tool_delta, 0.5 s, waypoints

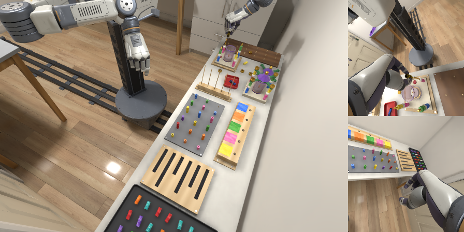R -101 507 589, 1 100 0, 38 0 -92, 17, tips 15 24 125, 15 69 126, 6 43 74, -10 40 66, -22 39 60. L 325 562 978, 0 100 -1, 99 0 -16, 2, tips 15 -34 124, 16 -58 126, 7 -45 63, -10 -42 56, -22 -42 51. Base. Camera 1517, 3 81 58, 100 -4 0

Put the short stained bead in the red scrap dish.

R500501500500500500501t500500500i500500500m500500500r500500500l500500499 L400524494500500482498t501491497i501509497m500500500r500499500l500500500 B500500500
